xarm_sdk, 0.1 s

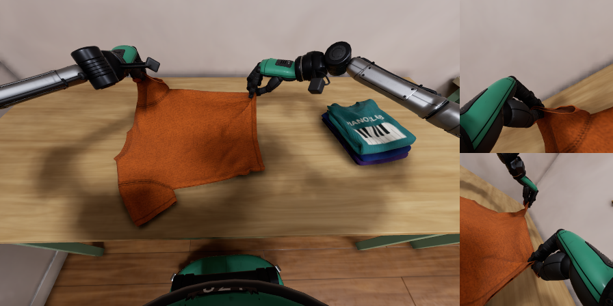R 592 -112 145, 20 39 -90, 42 80 43, 0, tips 12 46 123, 22 50 126, 4 55 127, -12 47 122, -28 49 109. L 685 237 162, 49 4 -87, -87 -8 -49, 0, tips 15 -41 125, 22 -52 126, 5 -50 125, -13 -47 121, -27 -49 109. Base. Camera 145 -5 461, 58 -5 -81, -7 -100 1
right.set_servo_cartesian([591.6, -112.1, 145.2, 154.4, -0.3, 152.5])
right.set_gripper_position(0)
right.move_thumb(12.3, 46.0, 122.9)
right.move_index(22.2, 50.1, 125.6)
right.move_middle(4.5, 55.0, 127.0)
right.move_ring(-12.4, 47.1, 121.8)
right.move_little(-27.6, 49.3, 108.7)
left.set_servo_cartesian([684.5, 237.2, 162.5, -150.8, -0.2, -84.7])
left.set_gripper_position(0)
left.move_thumb(15.0, -41.2, 124.8)
left.move_index(21.8, -51.9, 126.2)
left.move_middle(5.4, -49.7, 125.3)
left.move_ring(-13.0, -47.1, 121.2)
left.move_little(-27.2, -49.1, 109.4)
base.move(0.0, 0.0, 0.0)

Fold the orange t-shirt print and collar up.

right.set_servo_cartesian([610.5, -118.7, 126.6, 155.3, 0.0, 152.5])
right.move_thumb(21.9, 84.5, 97.5)
right.move_index(18.2, 24.7, 112.1)
right.move_middle(5.0, 37.5, 117.7)
right.move_ring(-12.4, 47.0, 121.8)
right.move_little(-27.5, 50.1, 108.7)
left.set_servo_cartesian([704.5, 229.7, 144.1, -150.3, -0.3, -85.7])
left.set_gripper_position(5)
left.move_thumb(22.0, -86.3, 96.6)
left.move_index(17.9, -23.0, 110.9)
left.move_middle(4.9, -37.1, 118.4)
left.move_ring(-13.0, -46.9, 121.1)
left.move_little(-27.2, -49.3, 109.3)
base.move(0.1, -0.2, 0.0)
